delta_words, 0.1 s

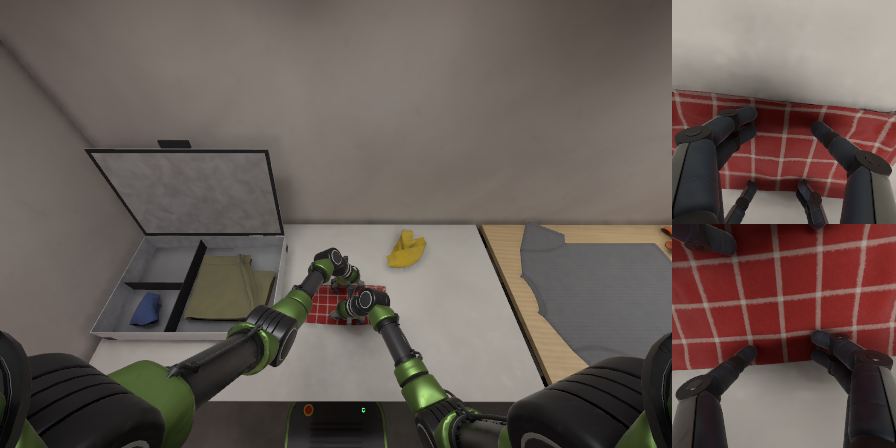R 43 970 308, 0 100 9, 100 0 -1, 60, tips 0 -39 145, 12 38 147, -12 38 147. L 44 970 421, 0 100 -2, 100 0 -1, 59, tips 0 39 145, 12 -37 146, -12 -38 146. Base. Head 0 52. Camera 989, 0 79 62, 100 0 0

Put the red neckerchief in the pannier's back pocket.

R down 5 open 1t500500500i500500500m500500500 L down 6 open 1t500500500i500500500m500500500 B500500500
